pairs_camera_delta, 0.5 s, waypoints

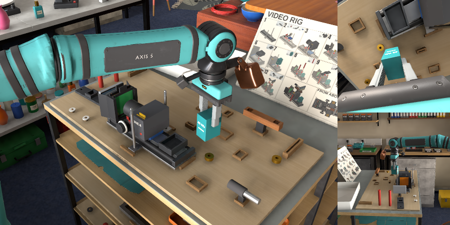R 113 14 938, 2 82 57, -56 -46 69, 40. Base. Camera 665, -1 -82 -57

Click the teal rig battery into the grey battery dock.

position x=-99 y=+1 z=-36 rotation rx=-0.3 ry=-8.6 rz=-5.6 grip=-10 | base forward=+0 left=-1 turn_left=+0.0
